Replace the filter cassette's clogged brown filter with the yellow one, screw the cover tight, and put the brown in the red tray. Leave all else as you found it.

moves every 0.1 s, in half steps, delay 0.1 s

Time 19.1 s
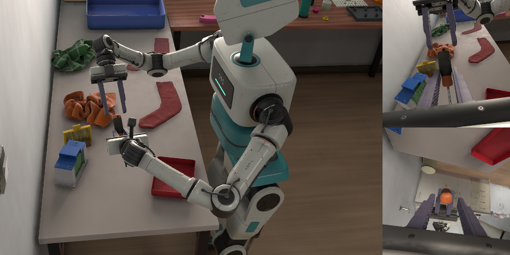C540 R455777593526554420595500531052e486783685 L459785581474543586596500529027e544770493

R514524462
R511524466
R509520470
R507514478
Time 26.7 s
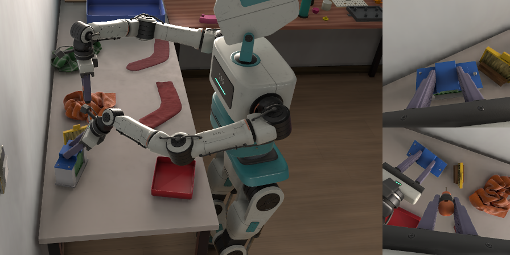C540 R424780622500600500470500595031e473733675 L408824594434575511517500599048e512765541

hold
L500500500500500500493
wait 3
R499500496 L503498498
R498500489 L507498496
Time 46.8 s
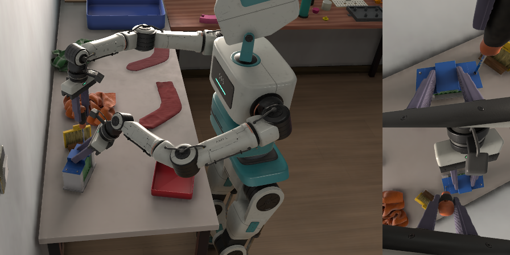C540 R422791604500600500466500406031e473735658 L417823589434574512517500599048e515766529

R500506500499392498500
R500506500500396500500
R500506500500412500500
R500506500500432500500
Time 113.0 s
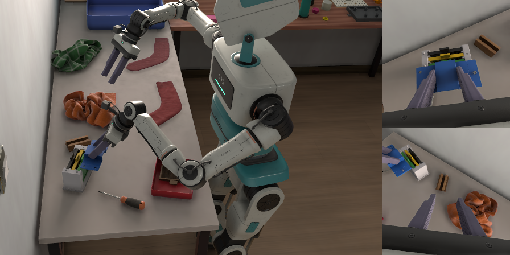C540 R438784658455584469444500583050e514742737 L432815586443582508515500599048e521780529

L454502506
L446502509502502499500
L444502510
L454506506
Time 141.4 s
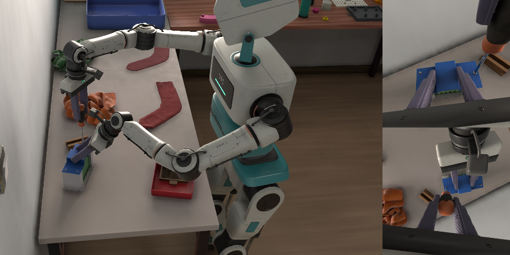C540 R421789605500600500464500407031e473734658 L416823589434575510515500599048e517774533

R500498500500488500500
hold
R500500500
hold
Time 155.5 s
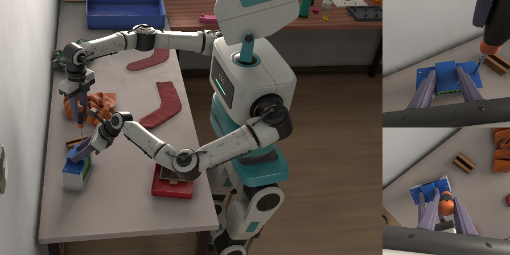C540 R420791605500600500572500569031e473734657 L416823589434575510515500599048e517774533

R498506501500606500500
R499506503500606500500
R501506502500604500500
R501506502500590500500
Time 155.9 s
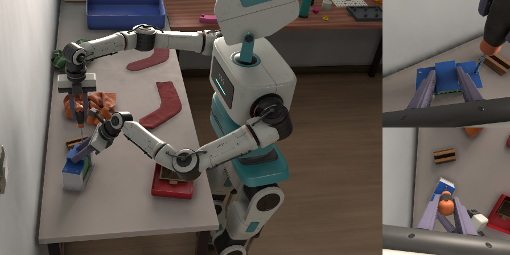C540 R420791605500600500600500496031e473735658 L416823589434575510515500599048e517774533

R500506500500570500500
R500506500500540500500
R500506500500514500500
hold
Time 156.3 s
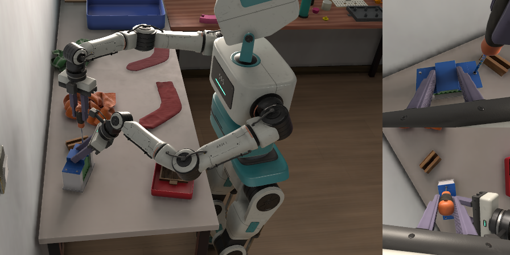C540 R420791605500600500590500456031e473735658 L416823589434575510515500599048e517774533

hold
R498498501500490500500
R498490501500476500500
R498488501500458500500
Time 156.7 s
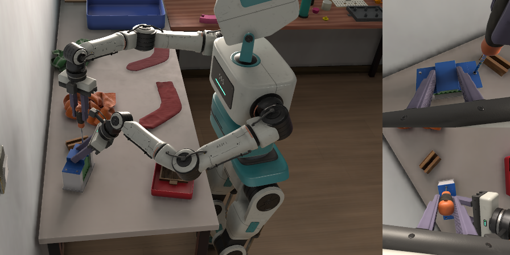C540 R420791605500600500592500461031e473734658 L416823589434575510515500599048e517774533

R499494498500438500500
R501498497500414500500
R501498497501396502500
R499498498501390502500
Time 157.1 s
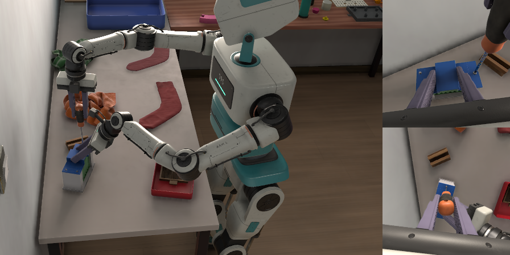C540 R420790605500600500599500515031e473734657 L416823589434575510515500599048e517774533

R499500498500388500500
R499500498500388500500
R500498500500388500500
R502498499500386500500
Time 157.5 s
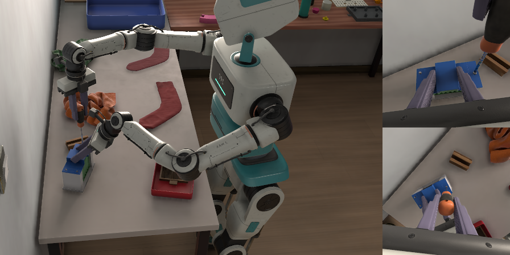C540 R420790605500600500553500585031e473734656 L416823589434575510515500599048e517774533

R502498499500386500500
R502500499500388500500
R500500500500388500500
R500500500500388500500
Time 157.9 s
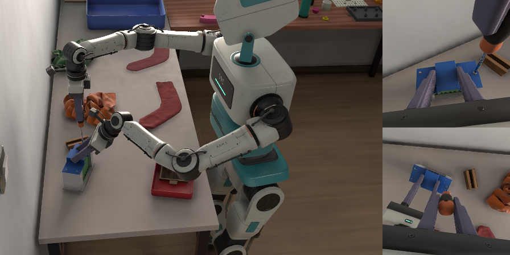C540 R420790605500600500470500595031e473734657 L416823589434575510515500599048e517774533

R502498499500388500500
R503498501500386500500
R503498501500386500500
R503498501500388500500
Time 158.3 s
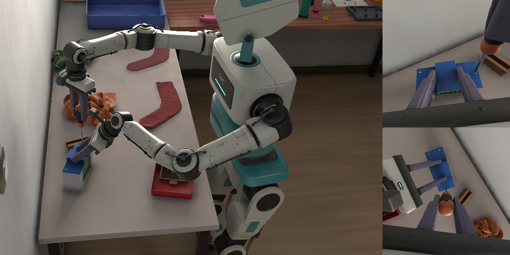C540 R420790605500600500408500539031e473734657 L416823589434575510515500599048e517774533

R501500502500388500500
R501500502500386500500
R501500502500386500500
R501498502500388500500
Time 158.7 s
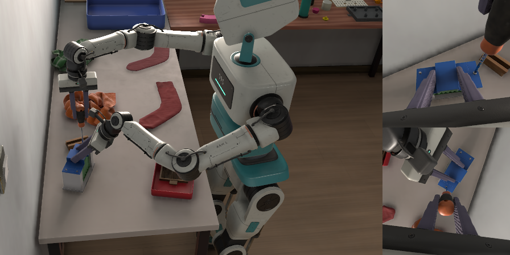C540 R421790605500600499411500455031e473734658 L416823589434575510515500599048e517774533

R501498502502392499500
R500498500502406499500
R500500500500428500500
R500506500498460501500
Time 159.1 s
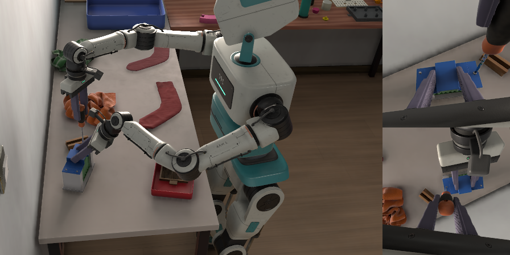C540 R421790605501600500466500406031e473734658 L416823589434575510515500599048e517774533

R500512500500492500500
R500512500500526500500
R502510499500554500500
R500510500500580500500 L500500500
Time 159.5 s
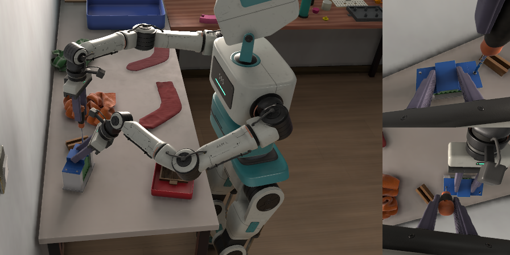C540 R421791605500600500463500407031e473734658 L416823589434575510515500599048e517774533

R500508500499598498500
R500508500499606498500
R499508498500608500500
R499508498500608500500
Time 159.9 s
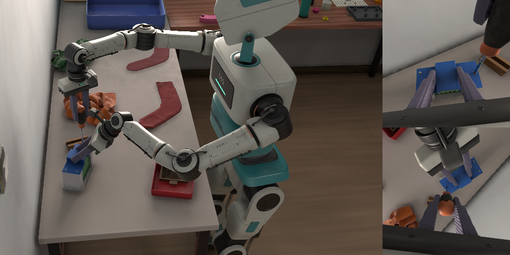C540 R421791605500600499410499456031e473734658 L416823589434575510515500599048e517774533

R499508498499608498500
R500508500499608498500
R499508498500606500500
R499508498500606500500
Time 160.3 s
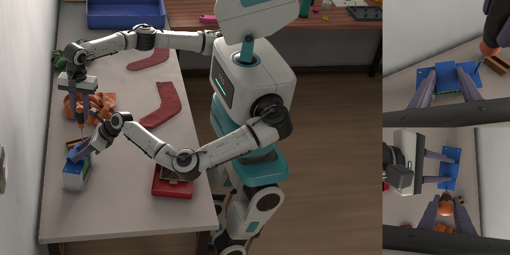C540 R421791605500600500406500534031e473734657 L416823589434575510515500599048e517774533

R499506498499608498500
R498506501499608498500
R500506500500608500500
R500506500500608500500
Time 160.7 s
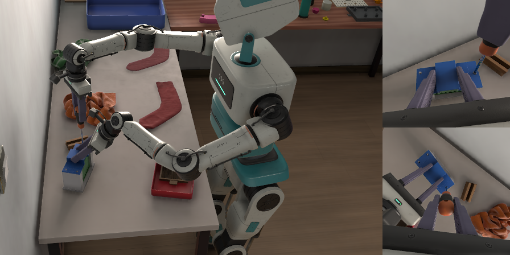C540 R420791605500600500460500592031e473734657 L416823589434575510515500599048e517774533

R500506500500608500500
R498506501499608498500
R500506500500608500500
R500506500500608500500
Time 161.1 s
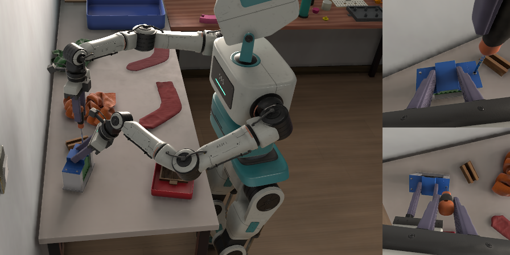C540 R420791605500600500539500592031e473734657 L416823589434575510515500599048e517774533

R500506500500606500500
R498506501500608500500
R501506502500608500500
R501506502498608501500
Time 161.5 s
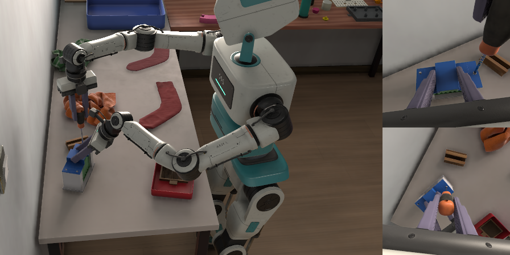C540 R420791605500600500594500535031e473734657 L416823589434575510515500599048e517774533

R501506502498604501500
R500506500500590500500
R498506501500570500500
R498506501500540500500
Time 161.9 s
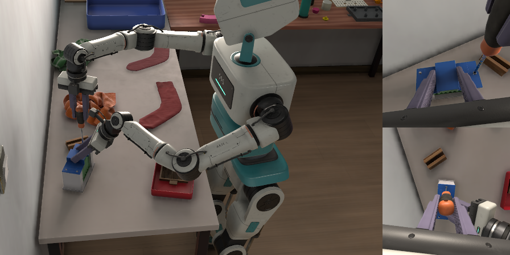C540 R420791605500600500594500465031e473735658 L416823589434575510515500599048e517774533

hold
hold
R500498500500490500500
R500490500500476500500
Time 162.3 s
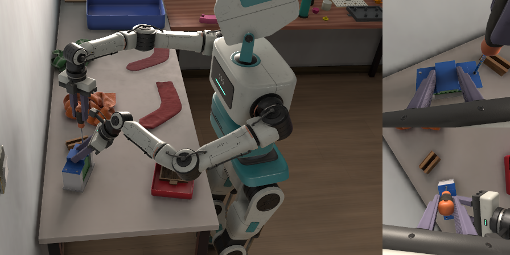C540 R420791605500600500590500456031e473735658 L416823589434575510515500599048e517774533

R500488500500458500500
R499494498500438500500
R499498498500414500500
R499498498500396500500
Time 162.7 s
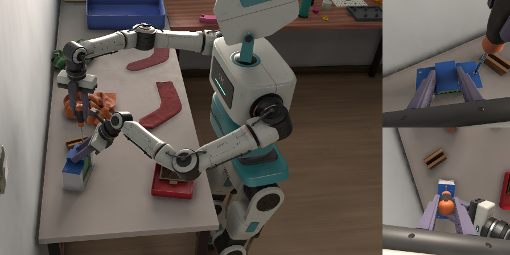C540 R420790605500600500600500494031e473734657 L416823589434575510515500599048e517774533

R499498498500390500500
R499500498501388502500
R500500500501388502500
R500498500500388500500
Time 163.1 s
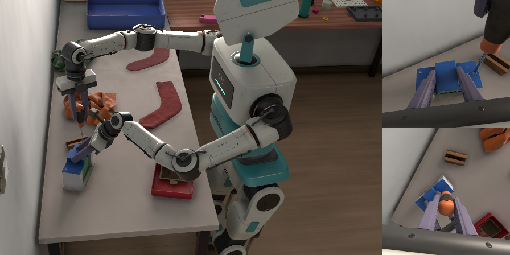C540 R420790605500600500570500571031e473734656 L416823589434575510515500599048e517774533

R500498500500386500500
R501498497500386500500
R502498499500388500500
R502498499500388500500
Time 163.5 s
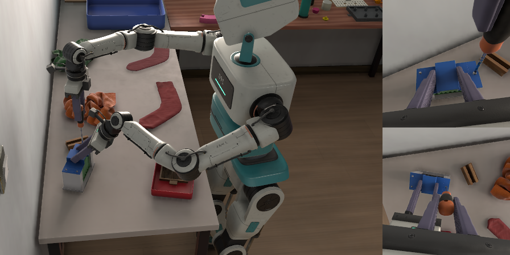C540 R420790605500600500492500600031e473734656 L416823589434575510515500599048e517774533

R502500499500388500500
R503500501500388500500
R503500501500386500500
R503498501500386500500
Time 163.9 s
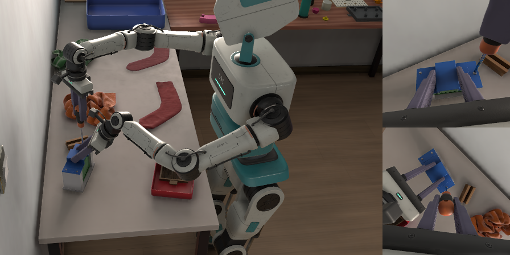C540 R420790605500600500419500559031e473734657 L416823589434575510515500599048e517774533

R503498501500388500500
R501498502500388500500
R500498500502388499500
R500500500502386499500
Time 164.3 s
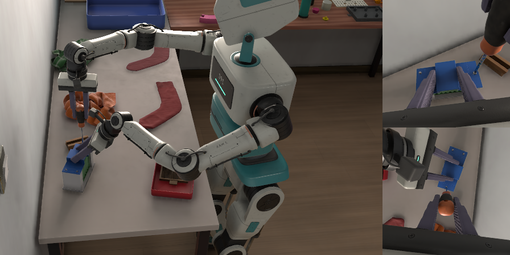C540 R421790605500600499403500476031e473734657 L416823589434575510515500599048e517774533

R501500502500386500500
R501498502500390500500
R501498502500408500500
R501498502500428500500
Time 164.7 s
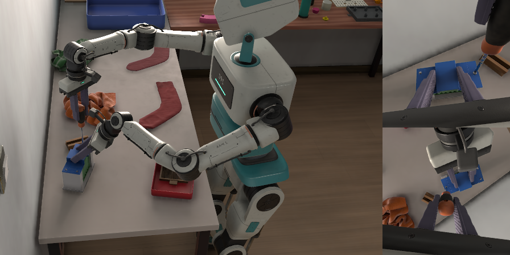C540 R421790605500600500453500412031e473734658 L416823589434575510515500599048e517774533

R500500500500460500500
R500500500500488500500
hold
hold
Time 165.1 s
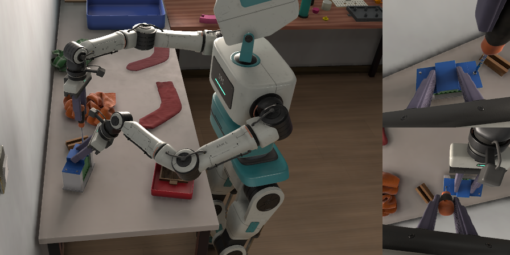C540 R421790605500600500476500403031e473734658 L416823589434575510515500599048e517774533

R499506503500500500500
R499512503500504500500
R500510500500526500500
R500508500502554499500
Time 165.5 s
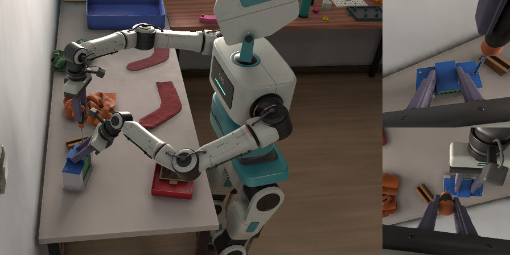C540 R421791605500600499468499405031e473734659 L416823589434575510515500599048e517774533

R500510500502580499500
R500508500500598500500
R500508500500606500500
R500508500500608500500
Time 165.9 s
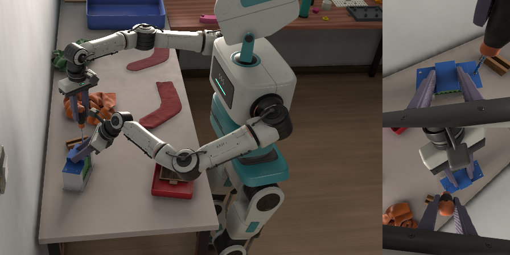C540 R421791605500600499415500447031e473734658 L416823589434575510515500599048e517774533

R500508500500608500500
R498508501500604500500
R497508499499588498500
R499508498502568499500
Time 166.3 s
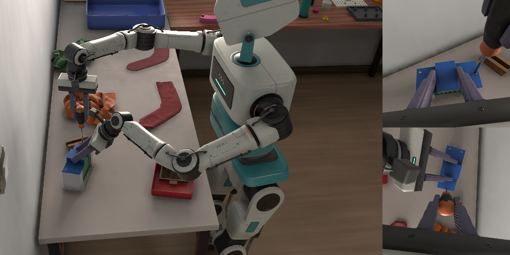C540 R420791605500600499402500520031e473735658 L416823589434575510515500599048e517774533

R500508500502540499500
R500508500500514500500
hold
hold
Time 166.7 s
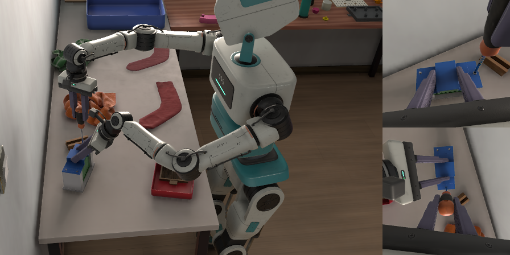C540 R420791605500600500407500536031e473734658 L416823589434575510515500599048e517774533

R500498500500490500500
R500490500500476500500
R501488502500458500500
R501494502500442500500
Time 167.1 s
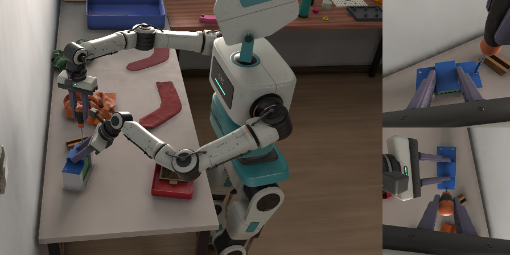C540 R421790605500600500402500519031e473734658 L416823589434575510515500599048e517774533

R500498500500420500500
R500498500500404500500
R503498501500396500500
R501498502500394500500
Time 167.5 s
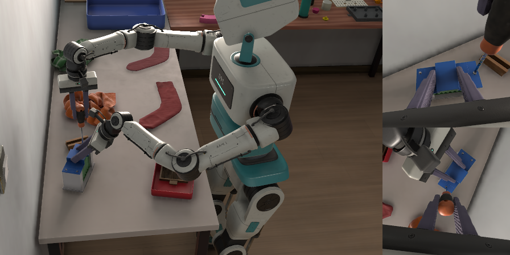C540 R421790605500600499412500452031e473734658 L416823589434575510515500599048e517774533

R501500502502394499500
R501500502503398501500
R501498502501414502500
R498498501500434500500
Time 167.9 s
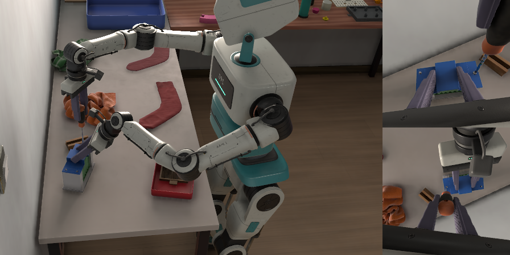C540 R421790605500600500469500405031e473734658 L416823589434575510515500599048e517774533

R498498501500462500500
hold
R500498500500498500500
hold
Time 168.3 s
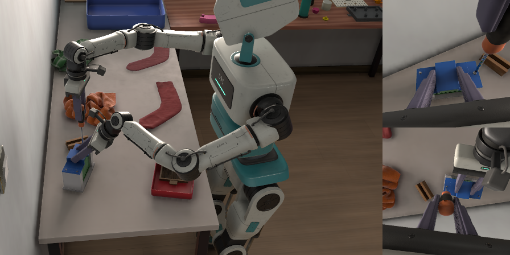C540 R421790606500600500485500401031e473734658 L416823589434575510515500599048e517774533

hold
R502508499
R502514499500506500500
R502512499500530500500
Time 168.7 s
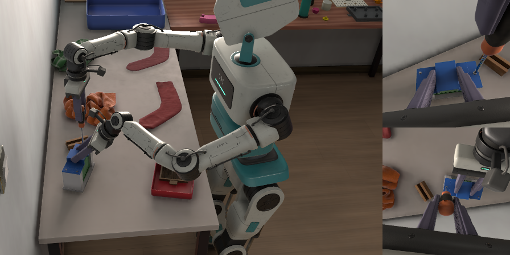C540 R421791605500600500484500401031e473734658 L416823589434575510515500599048e517774533

R500508500500556500500
R500508500500584500500
R500508500499604498500
R501508497499612498500
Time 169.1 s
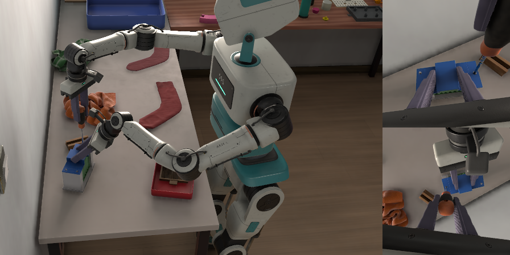C540 R421791605500600500431500427031e473734658 L416823589434575510515500599048e517774533

R501508497500614500500
R501508497500614500500
R499508498499614498500
R499508498499614498500
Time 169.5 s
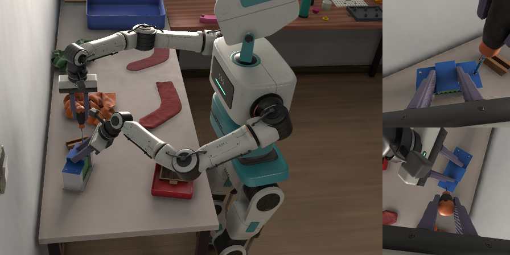C540 R421791605500600500400500504031e473734657 L416823589434575510515500599048e517774533

R499508498500614500500
R500508500500616500500
R500508500497612499500
R500508500497596499500
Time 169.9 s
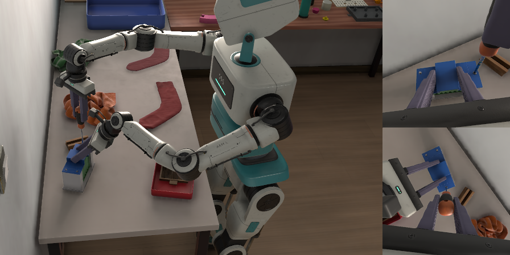C540 R420791605500600500437500578031e473734657 L416824589434575510515500599048e517774533

R499506498499574498500
R499506498500542500500
R501506497500516500500
hold
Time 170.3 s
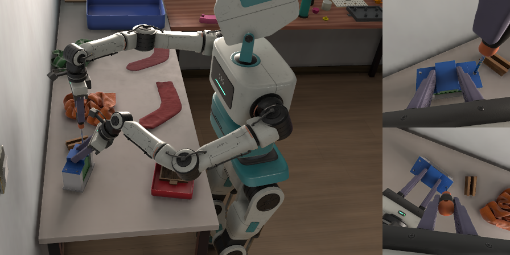C540 R420791605500600500467500594031e473734657 L416824589434575510515500599048e517774533

hold
R500508500499524498500
R500508500499548498500
R500508500500568500500
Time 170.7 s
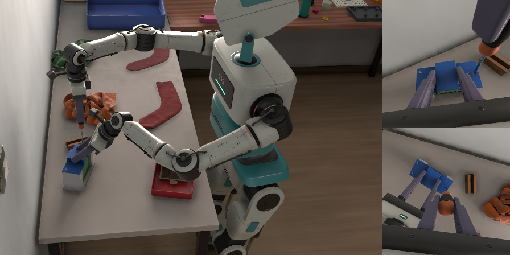C540 R420791605500600500484500599031e473734657 L416824589434575510515500599048e517774533

R500508500500580500500
R500508500499574498500
R500508500499558498500
R500508500500534500500
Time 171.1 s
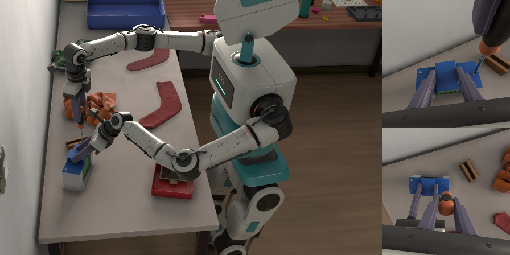C540 R420791605500600500534500594031e473734657 L416824589434575510515500599048e517774533

R500508500500514500500
hold
hold
R500508500500528500500
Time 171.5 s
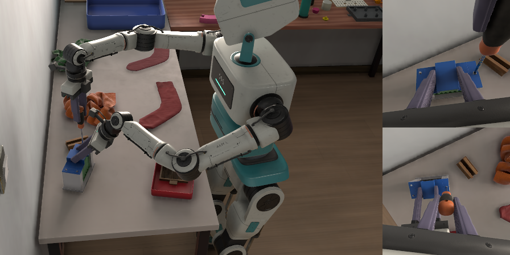C540 R420791605500600500539500592031e473734657 L416824589434575510515500599048e517774533

R500508500500554500500
R500508500499562498500
R500508500499558498500
R500508500500536500500
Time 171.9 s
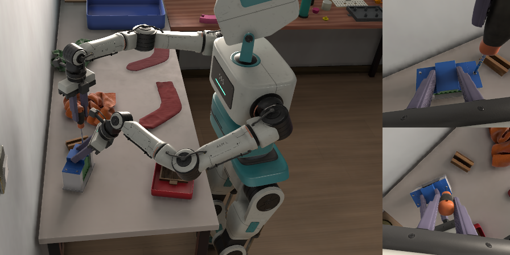C540 R420791605500600500572500570031e473735657 L416824589434575510515500599048e517774533

R500508500500514500500
hold
hold
R500508500500530500500
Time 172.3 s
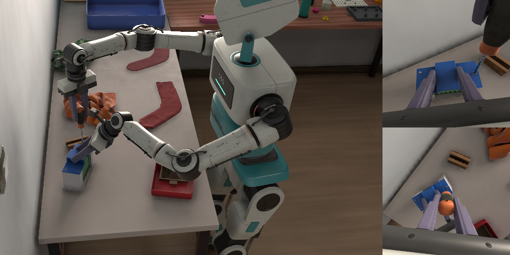C540 R420791605500600500575500566031e473735657 L416824589434575510515500599048e517774533

R500508500500554500500
R500508500500562500500
R500508500500558500500
R500508500500538500500
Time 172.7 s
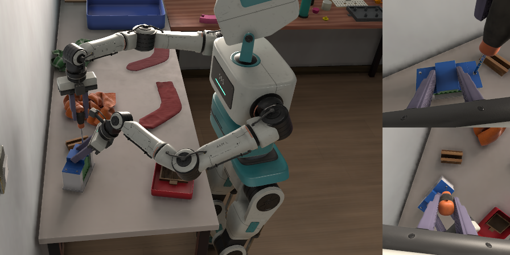C540 R420791605500600500595500532031e473735657 L416824589434575510515500599048e517774533

hold
hold
R500508500497528499500
R500508500497554499500
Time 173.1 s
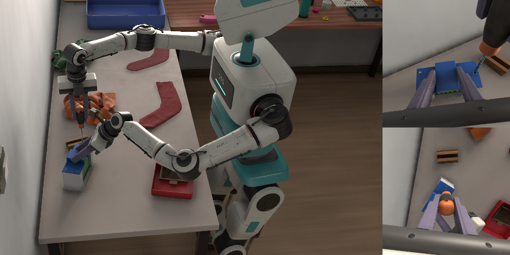C540 R420791605500600500598500519031e473735657 L416824589434575510515500599048e517774533

R500508500500562500500
R500508500500560500500
R500508500500540500500
hold
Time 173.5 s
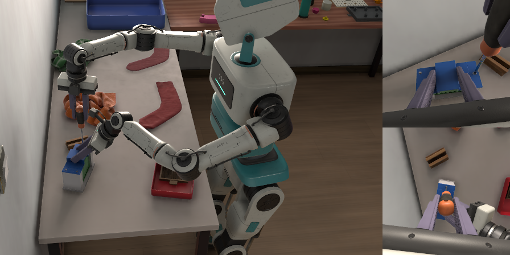C540 R420791605500600500598500483031e473735658 L416824589434575510515500599048e517774533

hold
R498508501499524498500
R500508500499544498500
R500508500500550500500
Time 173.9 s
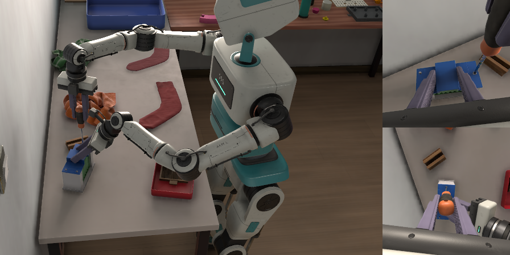C540 R420791605500600500595500468031e473735657 L416824589434575510515500599048e517774533

R500508500500548500500
R500508500500532500500
R500508500498518501500
hold
